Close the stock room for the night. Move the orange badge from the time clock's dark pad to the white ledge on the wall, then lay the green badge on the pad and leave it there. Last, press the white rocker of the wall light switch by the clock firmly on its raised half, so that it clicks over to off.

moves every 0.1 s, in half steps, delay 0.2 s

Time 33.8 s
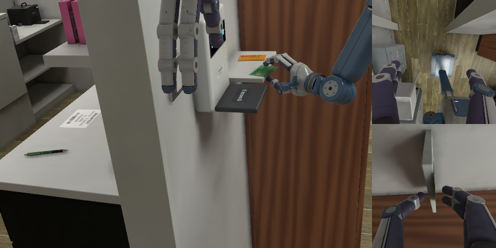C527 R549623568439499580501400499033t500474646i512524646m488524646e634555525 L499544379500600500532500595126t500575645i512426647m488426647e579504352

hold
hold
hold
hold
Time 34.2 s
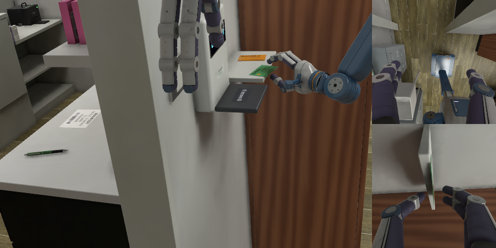C527 R551623569439499580501400499034t500474646i512525647m488525646e639557526 L499544379500600500532500595126t500575645i512426647m488426647e579504352

Rt500505500i500495500m500496500
R513496506
R511496507499500498500t500505500i500495500m500496500
Rt500505500i500495500m500496500
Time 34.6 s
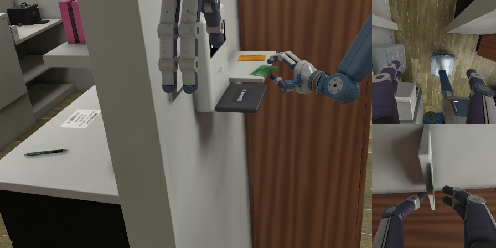C527 R551623569439499580501400499032t500475645i512524646m488524646e639557526 L499544379500600500532500595126t500575645i512426647m488426647e579504352

Rt500505500i500495500m500496500
R514494504t500505500i500495500m500496500
Rt500505500i500495500m500496500
Rt500505500i500495500m500496500
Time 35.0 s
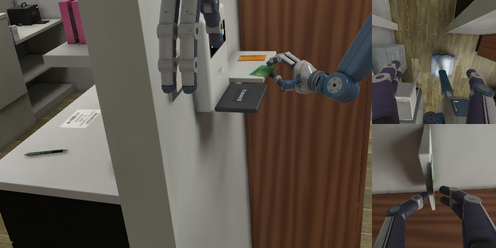C527 R551623569439499579500400500020t500481645i512518647m488519646e639557526 L499544379500600500532500595126t500575645i512426647m488426647e579504352

Rt500505500i500495500m500496500
Rt500505500i500495500m500496500
Rt500505500i500495500m500496500
Rt500505500i500495500m500496500
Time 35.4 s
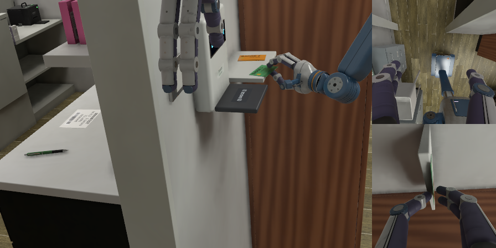C527 R551623570439499579500400500009t500487645i512512647m488515646e639557526 L499544379500600500532500595126t500575645i512426647m488426647e579504352

Rt500505500i500495500m500496500
R514492504t500501500i500499500m500496500
R514486504m500496500
R512478498t500499499m500495500
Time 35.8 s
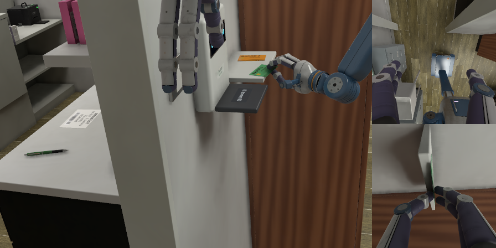C527 R551623570439499579500400500000t500492646i512508647m488510646e639557526 L499544379500600500532500595126t500575645i512426647m488426647e579504352

R504470467500502500500t500504499i500497499m500499500
R497468434t500508497i500494498m500498499
R490476413501504497500t500512495i500491496m500496497
R485488406501504497500t500512494i500491496m500492496
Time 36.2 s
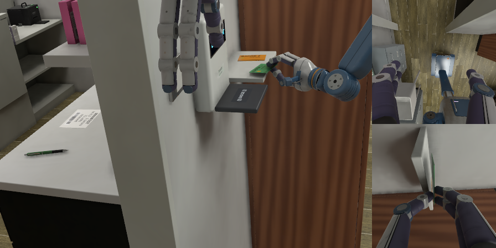C527 R551620567440499580501400500000t500491646i512507647m488507647e640556526 L499544379500600500532500595126t500575645i512426647m488426647e579504352

R482496403500504500500i500491496
R483500405500506500500
R485504404500506500500
R485506406t500510495
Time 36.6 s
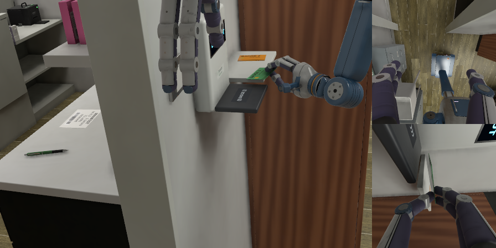C527 R547617547442500581500400500000t500494645i512506647m488508646e616543514 L499544379500600500532500595126t500575645i512426647m488426647e579504352

R488514422500504500500
R492520446
R497520472
R500516494
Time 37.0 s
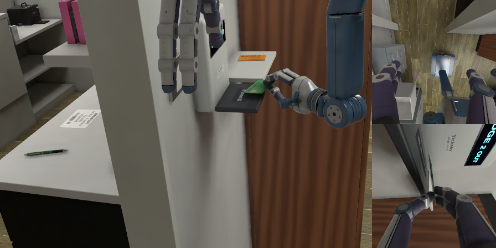C527 R543619528444500583500400500000t500494645i512506647m488508646e587538485 L499544379500600500532500595126t500575645i512426647m488426647e579504352

R503510503500500500500
hold
hold
hold
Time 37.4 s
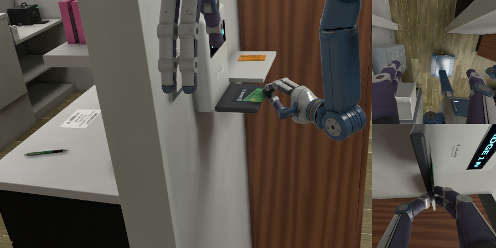C527 R542623525444500583500400500000t500494645i512507647m488508646e582541477 L499544379500600500532500595126t500575645i512426647m488426647e579504352

Rt500508496i500493497m500494497
Rt500503499i500498499m500498499
Rt500499500i500501500m500501500
Rt500497500i500503500m500503500
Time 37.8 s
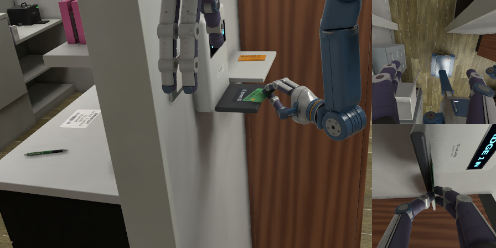C527 R542622525444500583500400500000t500494645i512507647m488508646e582541478 L499544379500600500532500595126t500575645i512426647m488426647e579504352

Rt500495500i500505500m500505500
Rt500483499i500517499m500516500
Rt500483500
hold
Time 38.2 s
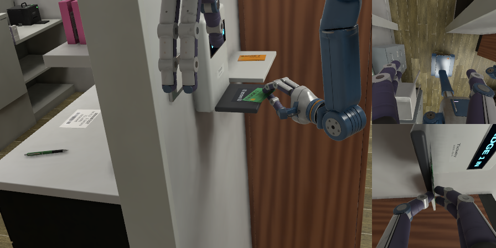C527 R542623525444500583500400500002t500491646i512510647m488510646e582541478 L499544379500600500532500595126t500575645i512426647m488426647e579504352

Ri500505500
hold
R502500499
R487506494
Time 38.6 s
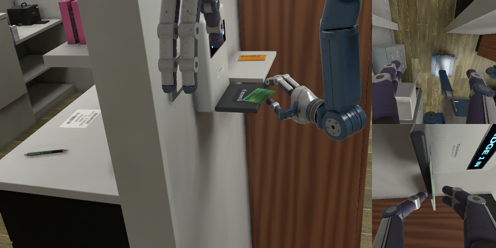C527 R542623525444500583500400500034t500474646i512525646m488525646e582541478 L499544379500600500532500595126t500575645i512426647m488426647e579504352

R473512488
R468514487
R471516489
R485516492
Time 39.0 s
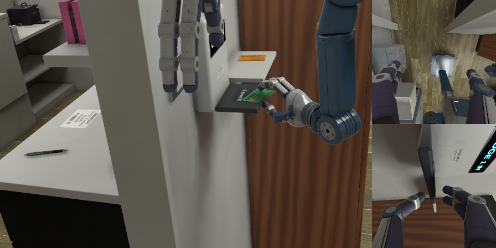C527 R538624524445500583500400500034t500474646i512525646m488525646e579542474 L499544379500600500532500595126t500575645i512426647m488426647e579504352

R497516497
R495508504500492500500
R486502509500484500500
R479502513500476500500m500499500
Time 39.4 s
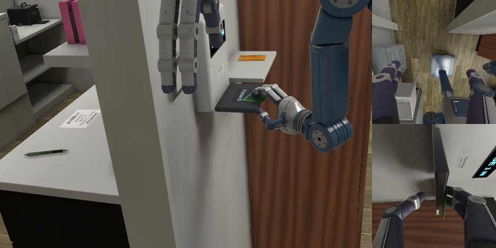C527 R534628523444500583500400500035t500474646i512526646m488526647e576546470 L499544379500600500532500595126t500575645i512426647m488426647e579504352

R473502515500472500500i500499500
R473500515500474500500
R479498513500478500500i500498500m500498500
R488498508500484500500i500497500m500497500
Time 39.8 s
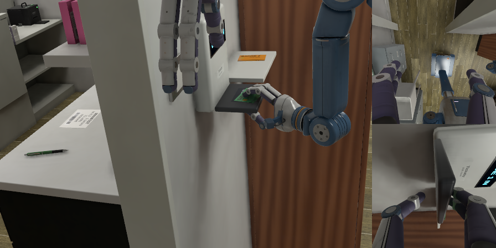C527 R528628525431500572500400500036t500474646i512527647m488527647e581547481 L499544379500600500532500595126t500575645i512426647m488426647e579504352

R493496504500490500500
R498484501
R502472499
R504476501
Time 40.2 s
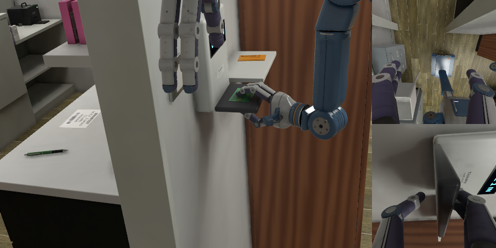C527 R524627526424500565500400500035t500474646i512525647m488525647e585547490 L499544379500600500532500595126t500575645i512426647m488426647e579504352

Ri500501500m500501500
Ri500501500
hold
hold
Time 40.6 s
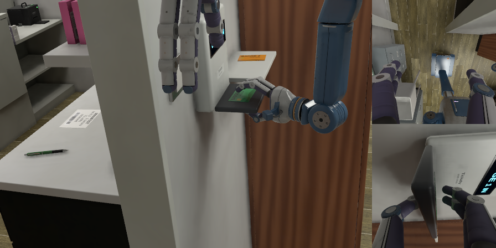C527 R524624526424500565500400500034t500474646i512525647m488525647e588544490 L499544379500600500532500595126t500575645i512426647m488426647e579504352

hold
R509498459500492500500
R514496417500482500500
R516494396500478500500
R511490395502478499500
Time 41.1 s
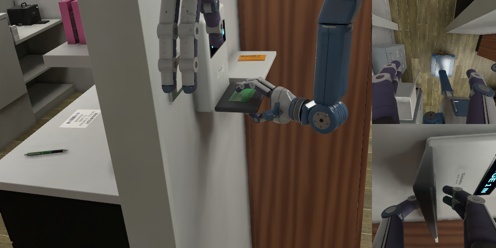C527 R524624524423500563500400500034t500474646i512525647m488525647e587543489 L499544379500600500532500595126t500575645i512426647m488426647e579504352

R502476404502478499500
R487460416501476502500
R469440439501476502500
R456426458500478500500
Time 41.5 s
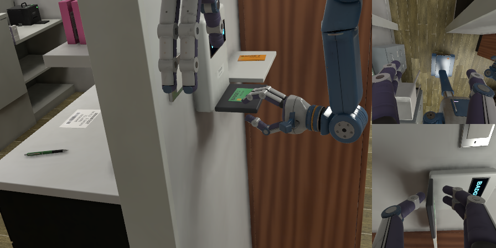C527 R526622502414500550500400500034t500474646i512525647m488525647e580540473 L499544379500600500532500595126t500575645i512426647m488426647e579504352

R451418466500478500500
R451418466500478500500
R448418465500478500500
R449420467500478500500
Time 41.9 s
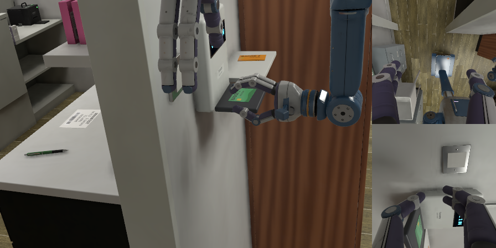C527 R517608491407500536500400500034t500474646i512525647m488525647e586527461 L499544379500600500532500595126t500575645i512426647m488426647e579504352

R456430470500482500500
R467446477498486501500
R483470487
R496488495500496500500
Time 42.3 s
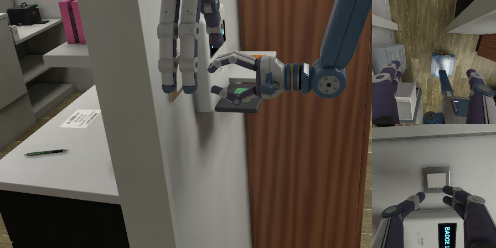C527 R505591485402500522500400500034t500474646i512525647m488525647e595516456 L499544379500600500532500595126t500575645i512426647m488426647e579504352

hold
hold
hold
hold
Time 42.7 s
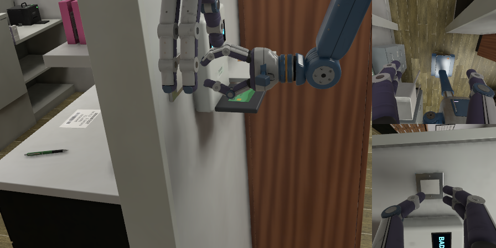C527 R503588483402500518500400500034t500474646i512525647m488525647e597514455 L499544379500600500532500595126t500575645i512426647m488426647e579504352

hold
R503498495
hold
R503498497
hold
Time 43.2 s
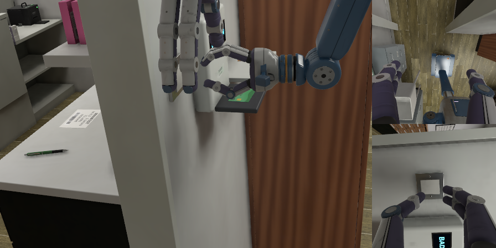C527 R503588483402500518500400500034t500474646i512525647m488525647e597514455 L499544379500600500532500595126t500575645i512426647m488426647e579504352

hold
R492496501t500505500i500494500m500494500
R478494503
R470494506t500505500i500494500m500494500
R472496505t500505500i500494500m500494500
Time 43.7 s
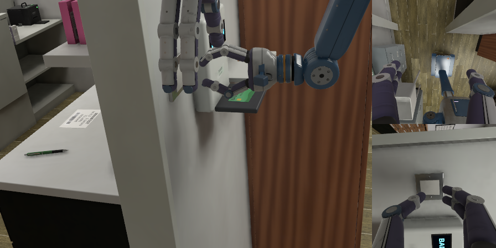C527 R501588483402500518500400500029t500476646i512523647m488523647e597514455 L499544379500600500532500595126t500575645i512426647m488426647e579504352

R476498504t500505500i500494500m500494500
R480496503t500505500i500494500m500494500
R484498501t500505500i500494500m500494500
R487498500t500505500i500494500m500494500
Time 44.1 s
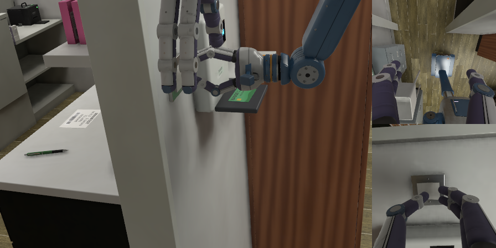C527 R495587485402500518500400500016t500482645i512516647m488516647e595516456 L499544379500600500532500595126t500575645i512426647m488426647e579504352

R487498500t500505500i500494500m500494500
R487498500t500505500i500494500m500494500
R487498500t500505500i500494500m500495500
R484498501t500505500m500497500
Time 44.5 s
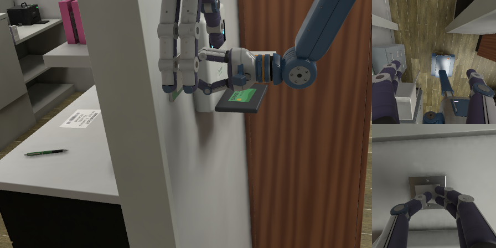C527 R491587485402500518500400500003t500488646i512509647m488508647e594517456 L499544379500600500532500595126t500575645i512426647m488426647e579504352

R484500501t500501499i500498499
R480500503t500504498i500495497m500495498
Rt500508496i500493496m500493497
Rt500509496i500492496m500492497
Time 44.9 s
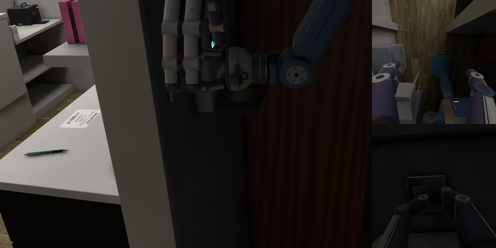C527 R490587485402500518500400500000t500493645i512504647m488504646e593518456 L500543379500600500532500595126t500575645i512426647m488426647e579504352

Ri500493497m500493498
Rt500507497
R490506501m500494499 L496504501
R514506497t500499499i500501499m500501500
